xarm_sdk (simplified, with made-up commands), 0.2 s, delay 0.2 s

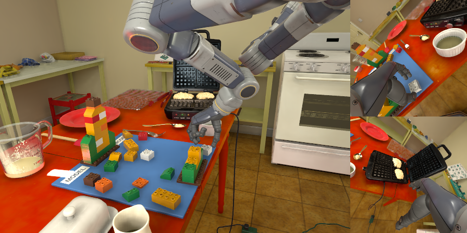R 397 -503 238, 0 0 -100, 100 -1 0, 96, tips 15 -12 123, 21 106 124, 4 106 125, -13 107 122, -28 104 102. L 377 -43 49, 0 0 -100, -99 -12 0, 43, tips 15 -18 124, 23 -76 125, 7 -76 125, -10 -40 66, -21 -39 59. Base. Camera -2 584 414, 58 -73 -35, -79 -62 -2
right.set_servo_cartesian([397.4, -502.8, 238.5, 179.7, 0.0, 89.5])
right.set_gripper_position(850)
right.move_thumb(15.0, -12.0, 123.1)
right.move_index(21.1, 105.7, 124.2)
right.move_middle(4.0, 106.3, 125.3)
right.move_ring(-12.5, 106.7, 121.6)
right.move_little(-28.1, 104.4, 102.2)
left.set_servo_cartesian([376.6, -42.7, 48.9, -179.9, 0.2, -82.9])
left.set_gripper_position(384)
left.move_thumb(14.8, -17.7, 124.3)
left.move_index(23.4, -76.1, 125.5)
left.move_middle(6.6, -75.9, 124.9)
left.move_ring(-10.0, -40.2, 66.0)
left.move_little(-21.1, -39.3, 59.4)
base.move(0.0, 0.0, 0.0)

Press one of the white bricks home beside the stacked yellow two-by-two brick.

right.move_thumb(14.9, -12.0, 123.1)
left.set_servo_cartesian([375.0, -41.1, 26.2, -179.9, 0.3, -83.4])
left.move_thumb(14.8, -17.2, 124.3)
left.move_index(22.9, -76.1, 125.1)
left.move_middle(6.6, -75.9, 124.8)
left.move_ring(-10.1, -40.2, 65.8)
left.move_little(-20.8, -39.4, 59.5)
